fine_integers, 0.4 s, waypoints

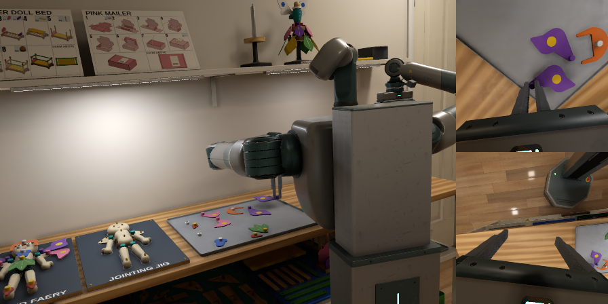R 419 -406 1111, 0 0 -100, 0 100 0, 128. L 686 11 834, 0 0 -100, 43 90 0, 15. Base. Camera -920 519 1356, 97 -18 -18, -19 -98 -8
41935,-40608,111054,-6,-31391,-31,12800,68589,1073,83399,6942,30618,34,1454,0,0,0

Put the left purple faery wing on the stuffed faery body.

41928,-40557,111108,-6,-31394,-21,12800,65989,16102,87072,6939,30637,15,1475,-2,-2,2
